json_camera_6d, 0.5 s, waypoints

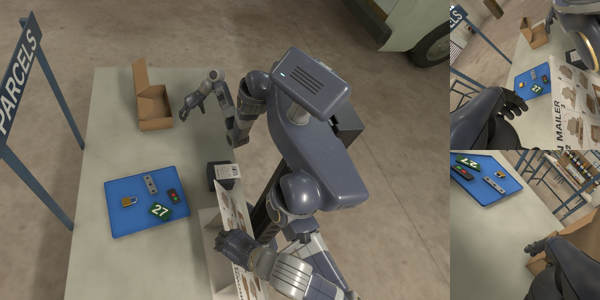R -159 -173 1347, -15 57 80, -85 34 -40, 96, tips 15 -12 123, 23 104 125, 7 106 126, -10 40 67, -21 39 61. L 33 276 728, -15 58 80, 64 67 -37, 61, tips 15 -9 124, 21 -85 125, 4 -85 125, -13 -85 122, -27 -87 109. Base. Camera 1117, 15 -58 -80
{"right": {"position": [-0.159, -0.173, 1.347], "rotation": [0.504, 0.744, -0.439, -0.851, 0.341, -0.400], "gripper": 0.096, "thumb": [0.015, -0.012, 0.123], "index": [0.023, 0.104, 0.125], "middle": [0.007, 0.106, 0.126], "ring": [-0.010, 0.040, 0.067], "little": [-0.021, 0.039, 0.061]}, "left": {"position": [0.033, 0.276, 0.728], "rotation": [0.750, -0.464, 0.471, 0.645, 0.671, -0.366], "gripper": 0.061, "thumb": [0.015, -0.009, 0.124], "index": [0.021, -0.085, 0.125], "middle": [0.004, -0.085, 0.125], "ring": [-0.013, -0.085, 0.122], "little": [-0.027, -0.087, 0.109]}, "base": [0.000, 0.000, 0.000]}

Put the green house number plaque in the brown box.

{"right": {"position": [-0.200, -0.123, 1.314], "rotation": [0.573, 0.708, -0.413, -0.808, 0.403, -0.430], "gripper": 0.074, "thumb": [0.015, 0.004, 0.124], "index": [0.023, 0.090, 0.125], "middle": [0.007, 0.090, 0.125], "ring": [-0.010, 0.040, 0.067], "little": [-0.021, 0.039, 0.060]}, "left": {"position": [0.033, 0.276, 0.728], "rotation": [0.750, -0.464, 0.471, 0.645, 0.671, -0.366], "gripper": 0.061, "thumb": [0.015, -0.009, 0.124], "index": [0.021, -0.084, 0.125], "middle": [0.004, -0.085, 0.125], "ring": [-0.013, -0.085, 0.122], "little": [-0.028, -0.087, 0.109]}, "base": [0.000, 0.000, 0.000]}
